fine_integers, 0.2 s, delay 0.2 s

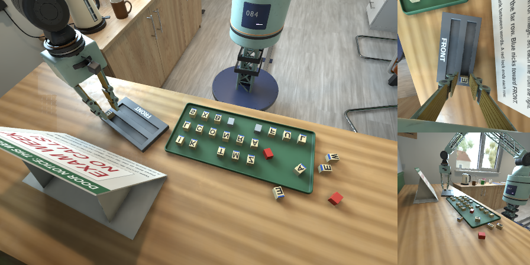R 853 -379 62, 0 0 -100, 94 -33 0, 38. Camera 1179 107 592, -51 -23 -83, -33 94 -5
85284,-37880,6151,-25621,-18174,-10,3805

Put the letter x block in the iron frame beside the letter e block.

83056,-30313,8388,-24913,-19055,-26,4405
